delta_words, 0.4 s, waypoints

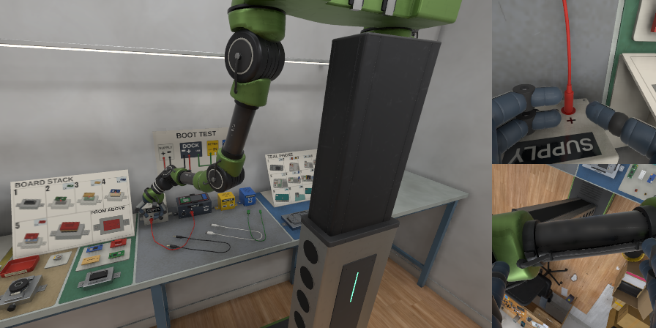R 549 -38 951, -27 91 -32, 61 42 67, 126, tips 0 -75 146, 12 74 147, -12 74 147. L -428 615 899, -21 98 -3, -92 -21 -32, 20, tips 0 19 129, 12 -18 131, -12 -18 130. Base. Camera 1525, 1 35 94, 100 -2 0

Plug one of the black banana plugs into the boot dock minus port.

R right 0 tipaway 0i500500500m500500500 L right 63 down 1 near 28 tipaway 2 ccw 23 tipright 4 close 1t500500500i500500500m500500500 B500500500
